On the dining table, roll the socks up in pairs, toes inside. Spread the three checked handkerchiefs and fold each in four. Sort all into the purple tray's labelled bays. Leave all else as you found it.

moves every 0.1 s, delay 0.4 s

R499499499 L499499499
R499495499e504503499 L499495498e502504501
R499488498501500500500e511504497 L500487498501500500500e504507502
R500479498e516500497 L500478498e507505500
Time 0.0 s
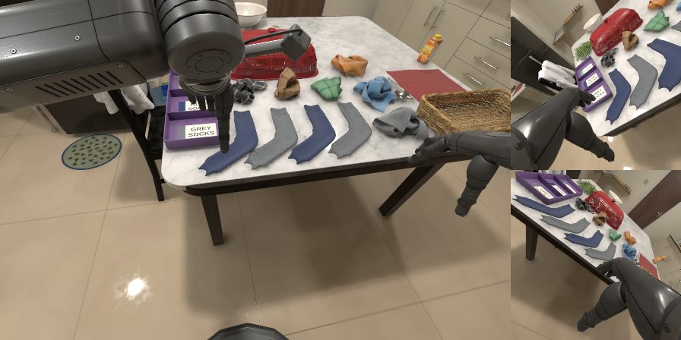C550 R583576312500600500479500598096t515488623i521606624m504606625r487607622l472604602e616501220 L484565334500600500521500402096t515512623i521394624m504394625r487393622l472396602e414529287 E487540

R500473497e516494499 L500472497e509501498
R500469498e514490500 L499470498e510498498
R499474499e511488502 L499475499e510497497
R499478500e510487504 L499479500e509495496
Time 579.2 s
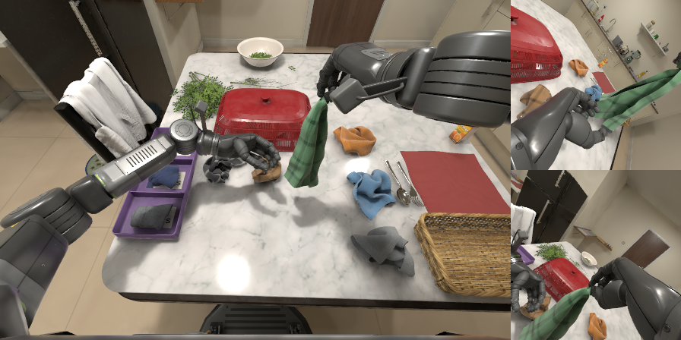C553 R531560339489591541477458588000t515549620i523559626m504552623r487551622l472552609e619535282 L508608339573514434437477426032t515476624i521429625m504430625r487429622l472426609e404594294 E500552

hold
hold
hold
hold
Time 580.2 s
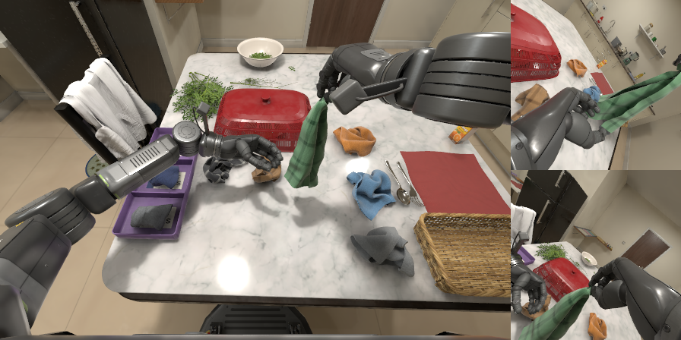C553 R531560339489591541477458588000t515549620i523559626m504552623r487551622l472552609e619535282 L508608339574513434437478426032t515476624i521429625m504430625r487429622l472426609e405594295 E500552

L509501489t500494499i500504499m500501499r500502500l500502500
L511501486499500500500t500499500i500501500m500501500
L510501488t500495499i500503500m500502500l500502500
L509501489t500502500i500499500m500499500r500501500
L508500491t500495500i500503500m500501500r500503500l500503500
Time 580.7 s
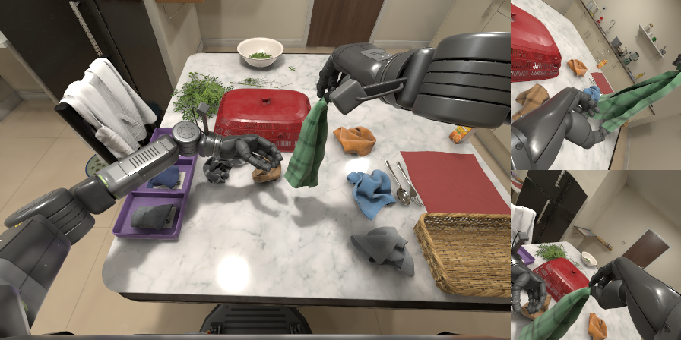C553 R531560339489591541477458588000t515549620i523559626m504552623r487551622l472552609e619535282 L509608339574513434437478426031t515476624i521430625m504430625r487429622l472427609e405595294 E500552

L508500491t500501501i500501500m500502500r500502500
L508500492t500498500i500502500m500501500r500503500l500503500
L506500493t501488497i500507498m500504499
L504500495t500499500i500502500m500504500r500502500
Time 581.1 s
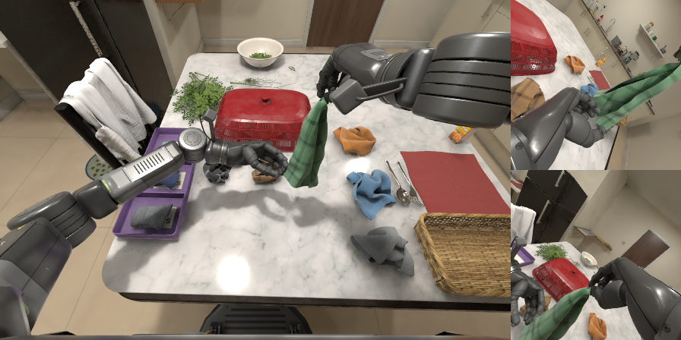C553 R531560339489591541477458588000t515549620i523559626m504552623r487551622l472552609e619535282 L513609334574512434437477426026t515473623i521432625m504431625r487431621l472429609e406596293 E500552

L502500497t500495499i500502500m500501500
Lt499506502i500498501m500500501
Lt500499500i500501500
Lt501491498i500505499m500503500r500503500l501503500
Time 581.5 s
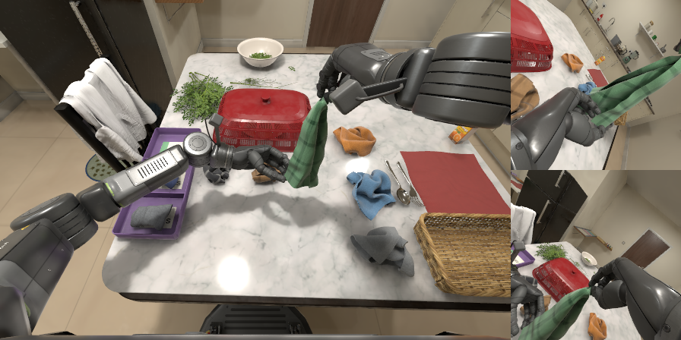C553 R531560339489591541477458588000t515549620i523559626m504552623r487551622l472552609e619535282 L516610331574512434437477426014t516465623i521437624m504434624r487434621l472432609e406597293 E500552

Lt500500501i500502500m500504500
Lt500496499i500502499m500502499r500502500
Lt499506501i500498501m500501500l500501500
Lt500502500r500502500l500503500
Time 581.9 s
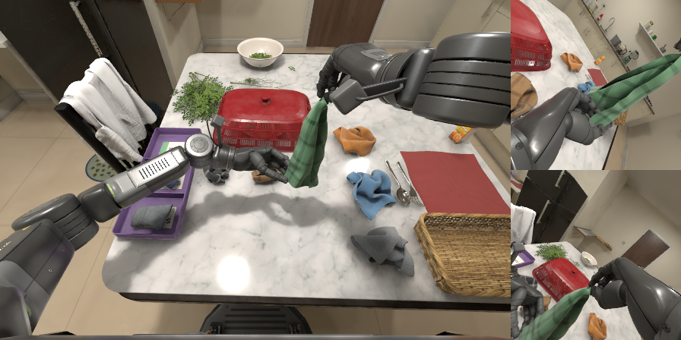C553 R531560339489591541477458588000t515549620i523559626m504552623r487551622l472552609e619535282 L517610331574512434437477426013t515465623i521438625m504435625r487436621l472433609e407597293 E500552

Lt500494499i500502500m500502500
Lt500500501i500503500m500503500r500502500l500502500
Lt501494498i500505498m500502499
Lt500504501i500500501m500501500
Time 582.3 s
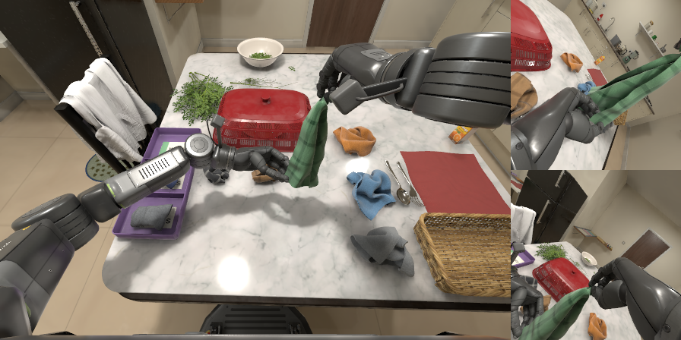C553 R531560339489591541477458588000t515549620i523559626m504552623r487551622l472552609e619535282 L517610331574512434437477426013t515466623i521438625m504438625r487438621l473436609e407597293 E500552

Lt500497499i500501500
Lt501490497i500505499m500502500r500504500l500504500
Lt500501501i500502500m500503500r500503500l500502500
Lt500497499i500503499m500502499r500505500l500504500
Lt501488495i499508497m500504498l500504500
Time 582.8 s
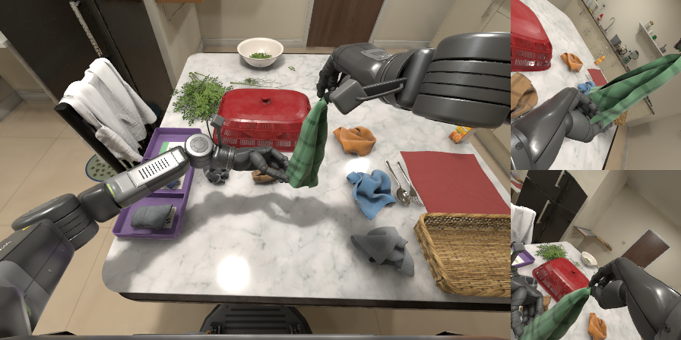C553 R531560339489591541477458588000t515549620i523559626m504552623r487551622l472552609e619535282 L517610331574512434437477426005t516461623i521442624m504440624r487440621l473438609e407597293 E500552

Lt503477489i499513494m500506497r500503500
Lt503476488i499514494m500506498
Lt503476488
Lt504476488i500516494r500501500l500501500
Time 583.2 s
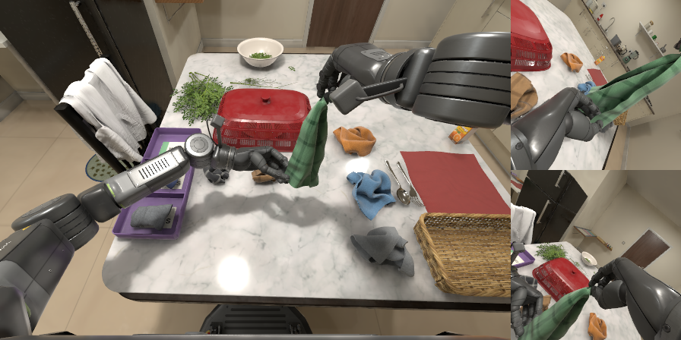C553 R531560339489591541477458588000t515549620i523559626m504552623r487551622l472552609e619535282 L517610331574512434437477426001t516460623i521444625m504443624r487444622l472441609e407597293 E500552

Lt504476488
Lt504476488m501504499r500502500l500501500
Li497516493l500501500
Ll500501500
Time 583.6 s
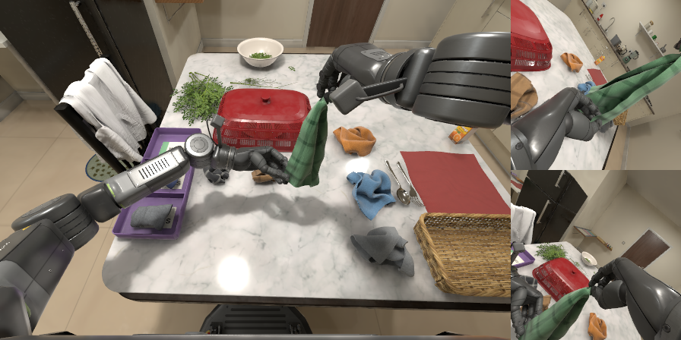C553 R531560339489591541477458588000t515549620i523559626m504552623r487551622l472552609e619535282 L517610331574512434437477426000t515456622i521444625m504447623r487447622l472445609e407597293 E500552

Lm500507497r500501500l500501500
Li498516493l500501500
hold
hold
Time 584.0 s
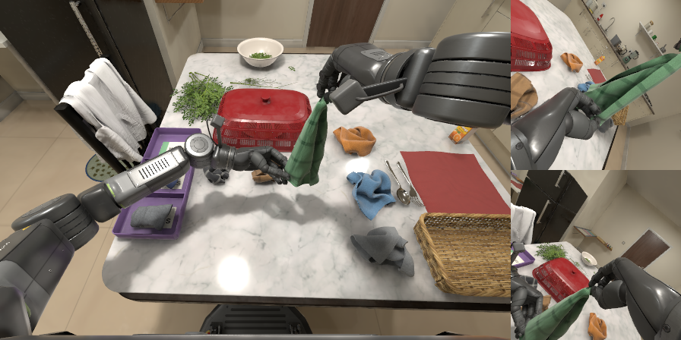C553 R531560339489591541477458588000t515549620i523559626m504552623r487551622l472552609e619535282 L517610331574512434437477426000t513452620i522445625m505445624r487449622l472446609e407597293 E500552

hold
hold
hold
hold
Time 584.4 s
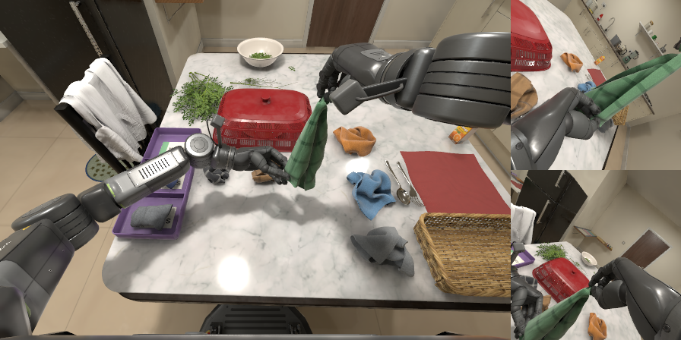C553 R531560339489591541477458588000t515549620i523559626m504552623r487551622l472552609e619535282 L517610331574512434437477426000t513452620i523446625m504445624r487449622l472447609e407597293 E500552

hold
hold
hold
hold
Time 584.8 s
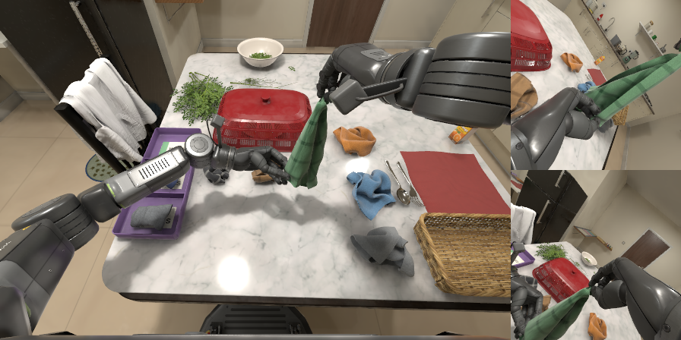C553 R531560339489591541477458588000t515549620i523559626m504552623r487551622l472552609e619535282 L517610331574512434437477426000t513452620i523446625m504445624r487449622l472447609e407597293 E500552

hold
hold
hold
hold
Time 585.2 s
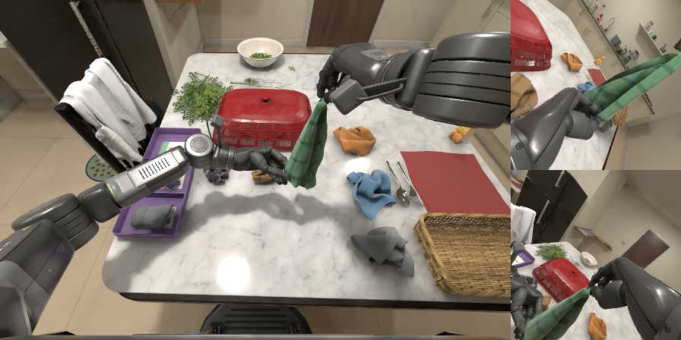C553 R531560339489591541477458588000t515549620i523559626m504552623r487551622l472552609e619535282 L517610331574512434437477426000t513452620i523446625m504445624r487449622l472447609e407597293 E500552

hold
hold
hold
hold
hold
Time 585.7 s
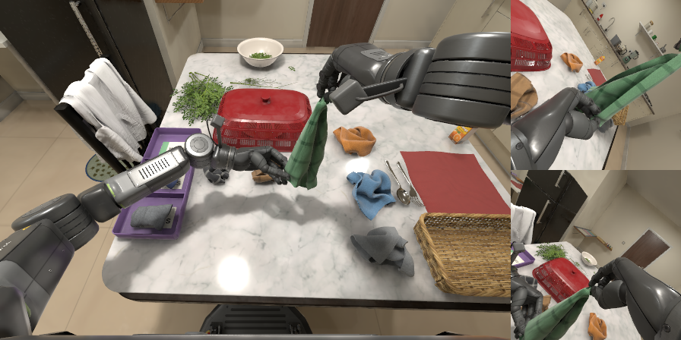C553 R531560339489591541477458588000t515549620i523559626m504552623r487551622l472552609e619535282 L517610331574512434437477426000t513452620i523446625m504445624r487449622l472447609e407597293 E500552

R501501499499499500500 L492495499505499505500
R504503499497499499500 L484491500509498510500
R505504500496499499500 L480488501512497513500
R504504500497499499500 L481489501512497513500
R503505500497499499500 L482488501512498513500
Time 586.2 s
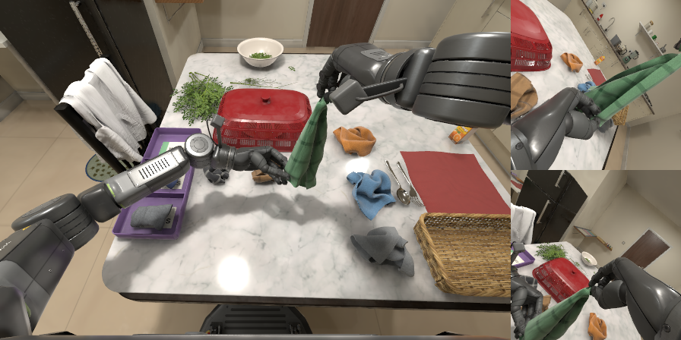C553 R531561339489591540477458588000t515549620i523559626m504552623r487551622l472552609e620536282 L516610331574515434438477425000t513452620i523446625m504445624r487449622l472447609e405596293 E500552

R503506499497499499500 L482488501511498513500e481466505
R503506499497499499500 L483488501511498513500
R502506499497499499500 L483488501512497513500
R502507499497499499500 L484487501512497513500
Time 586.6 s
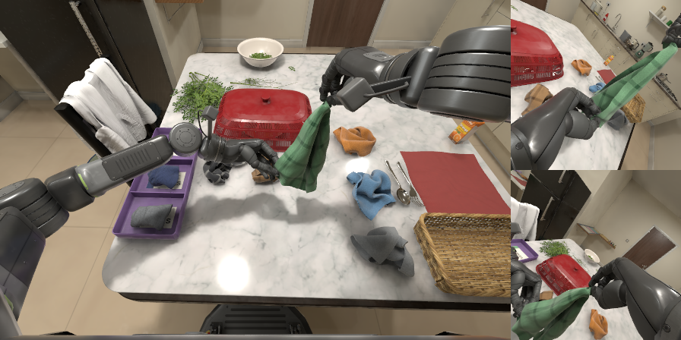C553 R533563339490593536475462589000t515549620i523559626m504552623r487551622l472552609e621536280 L509607332572536441444479420000t513452620i523446625m504445624r487449622l472447609e398587295 E500552

R502508499497499499500 L485487500511498513500
R501508499497499499500 L486487500511498513500
R501508499496499499500 L486487500512498513500
R500508499496499499500 L486486501512498513500t505480490
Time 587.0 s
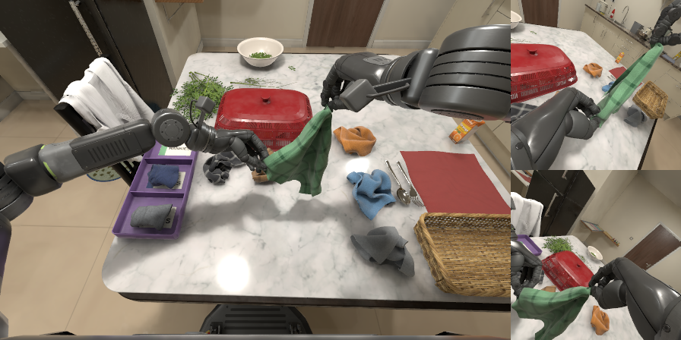C553 R534565339491594532473467591000t515549620i523559626m504552623r487551622l472552609e621537280 L502603333565558451451483414000t514452620i523445625m504445624r487449622l472447609e391573296 E500552

R499508499497499499500 L487487501511498513500
R499509499497499499500 L488486501511498513500
R499509499497499499500 L488486500511498513500r500501500l500501500
R498509499497499499500 L489486500512497513500i497518492m500508497
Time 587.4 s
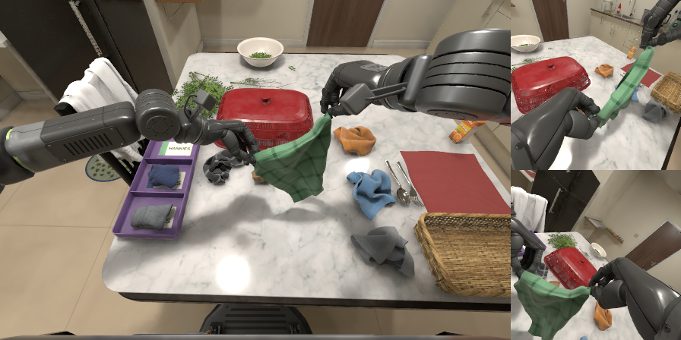C553 R535570339492596526472473592000t515549620i523559626m504552623r487551622l472552609e622538280 L495598334553578466457490410000t514451620i523445625m504445624r487449622l472447609e386561296 E500552

R498510499497499499500 L490486501512497513500e503481504
R498510498497498498500 L491486501512498513500
R498510498497498498500 L491486501511498513500t504480489i495515493
R497511498497499499500 L491486501511498513500l500501500
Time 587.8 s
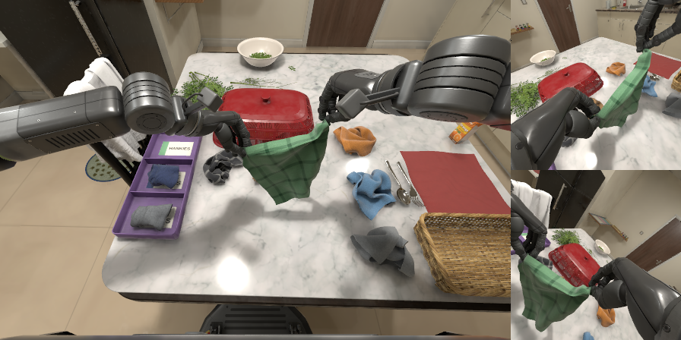C553 R535573339492597522470477593000t515549620i523559626m504552623r487551622l472552609e621539280 L490594335540589479461496408000t514451620i523445625m504445624r487450622l472448609e386556297 E500552

R496511499497500499500e496498505 L492485501511497513500i495515493
R495511499497499499500e496500506 L492485501511497513500i496516493
R494510499497499499500e497502506 L493486500511498512500
R496506498e497501504 L496491500507499508500r500501500
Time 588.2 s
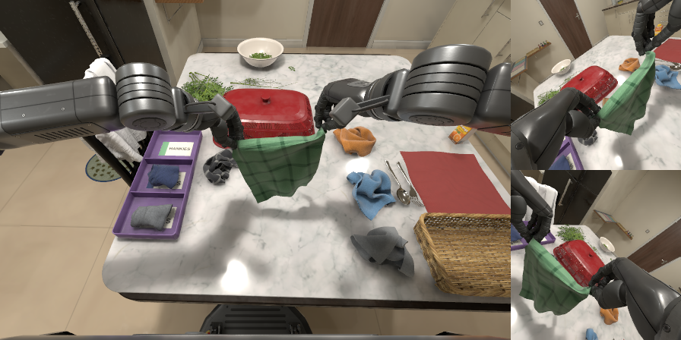C553 R534579338494598517467482593000t515549620i523559626m504552623r487551622l472552609e620541282 L485588337521598499465506407000t514450620i524447625m503445625r487450622l472448609e388548299 E500552

hold
hold
hold
hold
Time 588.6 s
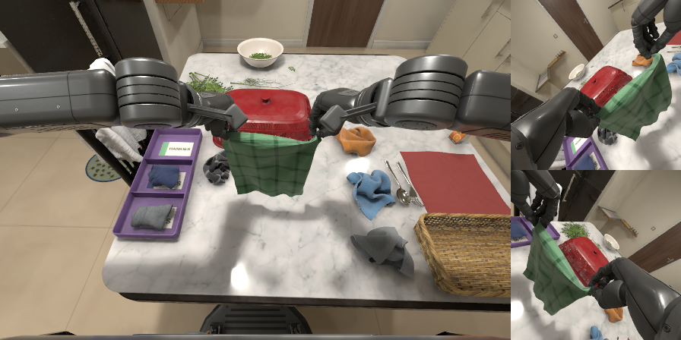C553 R532584338495599513467486593000t515549620i523559626m504552623r487551622l472552609e619541285 L482583338505599513466514407000t514450620i525447625m503445625r487450622l472449609e391542301 E500552

hold
hold
hold
hold
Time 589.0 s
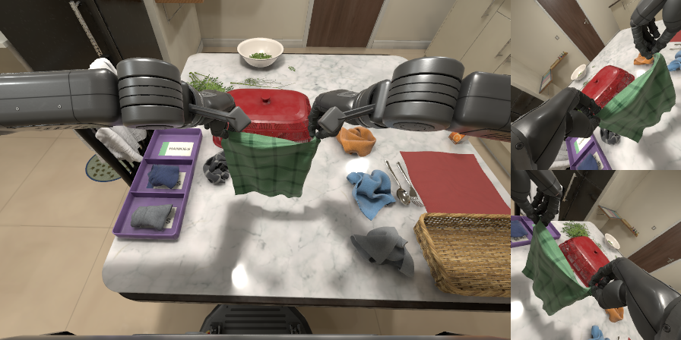C553 R532583338495599513466486593000t515549620i523559626m504552623r487551622l472552609e619541285 L482583338505599513466514407000t514450620i525447625m503445625r487451622l472449609e392542301 E500552

hold
hold
hold
hold
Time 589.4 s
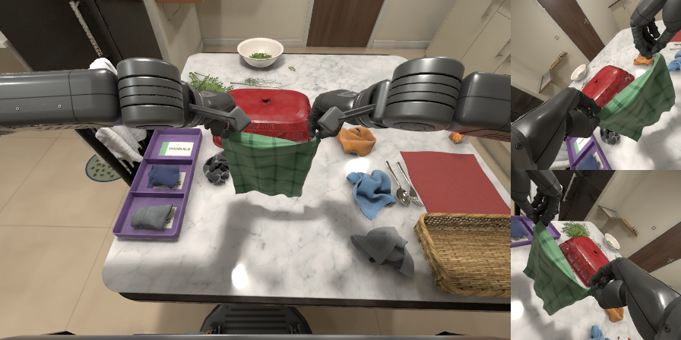C553 R532583338495599513467486593000t515549620i523559626m504552623r487551622l472552609e619541285 L482583338505599513466514407000t514450620i525447625m503445625r487451622l472449609e392542301 E500552

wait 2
R499499499500501500500 L499499499
R500501500500506501500 L499501499500502500500
R500503500500511502500 L499503499500503500500
R501504500500514502500 L499504500500504500500
R501503500500515502500 L498504500501504500500
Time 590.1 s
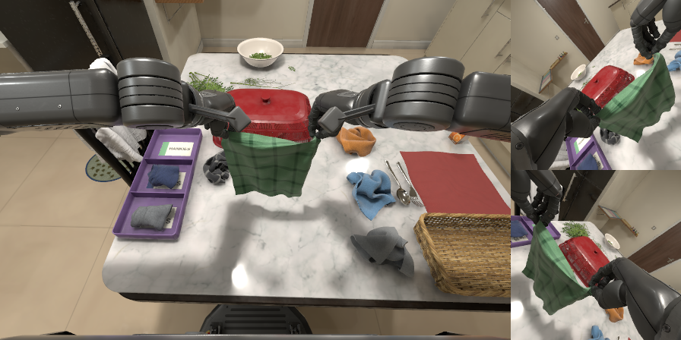C553 R532583338495599513467486593000t515549620i523559626m504552623r487551622l472552609e618541285 L482583338505599513466514407000t514450620i525447625m503445625r487451622l472449609e392542301 E500552

R501503499500516502500 L498504500500504500500
R500504499500516502500 L498505499500504500500
R501504499500515502500 L499504499500504500500
R501504500500515502500 L499504499500504500500
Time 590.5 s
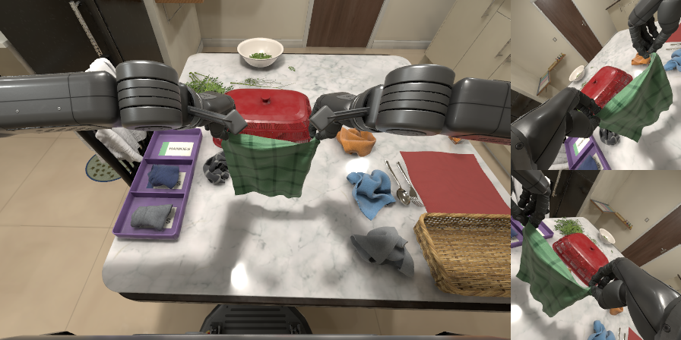C553 R533585339495599514482486597000t515549620i523559626m504552623r487551622l472552609e616541288 L482585339505599513462514409000t514450620i525447625m503445625r487451622l472449609e390544300 E500552

R501504500500515502500 L499504500500504500500
R501504500500514502500e488499511 L499504500500504500500
R501502499500509501500
L499500499
